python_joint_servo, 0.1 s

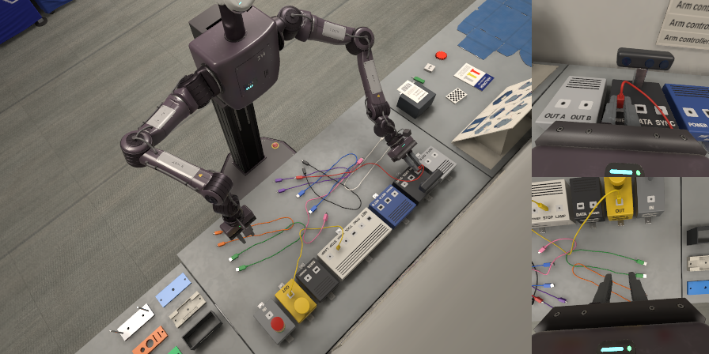R joints 125 71 -128 99 -70 4 -64, 515 -412 213, 25 0 -97, 0 -100 0, 30. L joints 61 46 -100 70 14 -24 -89, 728 299 71, 92 -1 -40, -1 -100 0, 12. Torso joints 760. Base. Camera 946 -539 1438, -40 24 -88, 67 74 -10
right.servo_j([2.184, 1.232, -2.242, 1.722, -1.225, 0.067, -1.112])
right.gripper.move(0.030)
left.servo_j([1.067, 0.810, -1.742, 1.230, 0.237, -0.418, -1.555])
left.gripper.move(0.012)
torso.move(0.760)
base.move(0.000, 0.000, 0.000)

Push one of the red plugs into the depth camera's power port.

right.servo_j([2.179, 1.223, -2.242, 1.714, -1.222, 0.071, -1.111])
left.servo_j([1.053, 0.784, -1.745, 1.188, 0.237, -0.403, -1.549])
left.gripper.move(0.000)
